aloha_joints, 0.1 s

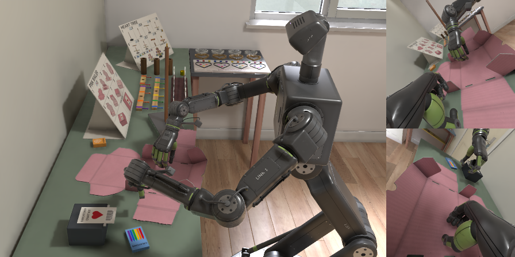R joints 51 32 -62 89 72 -60 -25, 498 -67 811, -1 0 -100, 36 93 0, 28, tips 15 25 124, 21 68 125, 4 68 125, -12 70 122, -28 72 109. L joints 49 38 -43 75 95 -69 -58, 548 176 862, 5 -19 -98, -28 94 -20, 29, tips 16 -17 107, 16 -77 108, 6 -44 74, -10 -40 66, -21 -39 59. Torso joints 408. Base. Camera 263 1307 1755, 9 -87 -49, -99 -12 4
[0.847, 0.666, -0.743, 1.309, 1.651, -1.202, -1.008, 0.30, 0.016, -0.017, 0.107, 0.016, -0.077, 0.108, 0.006, -0.044, 0.074, -0.010, -0.040, 0.066, -0.021, -0.039, 0.059, 0.891, 0.564, -1.075, 1.556, 1.265, -1.043, -0.430, 0.29, 0.015, 0.025, 0.124, 0.021, 0.068, 0.125, 0.004, 0.068, 0.125, -0.012, 0.070, 0.122, -0.028, 0.072, 0.109, 0.408, 0.000, 0.000, 0.000]

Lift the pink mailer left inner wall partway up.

[0.788, 0.778, -0.752, 1.392, 1.662, -1.189, -0.999, 0.30, 0.016, -0.017, 0.107, 0.016, -0.077, 0.107, 0.006, -0.044, 0.075, -0.010, -0.040, 0.066, -0.021, -0.039, 0.059, 0.864, 0.570, -1.079, 1.634, 1.107, -1.022, -0.177, 0.31, 0.015, 0.025, 0.124, 0.021, 0.068, 0.126, 0.004, 0.069, 0.125, -0.012, 0.069, 0.122, -0.028, 0.072, 0.109, 0.409, 0.000, 0.000, 0.000]
